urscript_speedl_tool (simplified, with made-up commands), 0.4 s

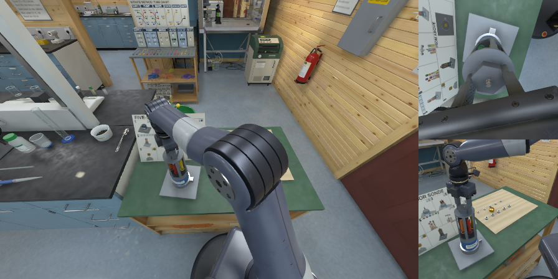R -158 494 360, 0 100 0, 43 0 -90, 46. Base. Head 33 49. Camera 774, 0 75 66, 100 0 0

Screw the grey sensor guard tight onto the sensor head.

speedl(in_tool([0.006, -0.002, 0.000, 0.00, 0.00, -0.03]), a=5)
rq_move(170)
set_base([0.000, 0.000, 0.000])
set_head([0.00, 0.00])
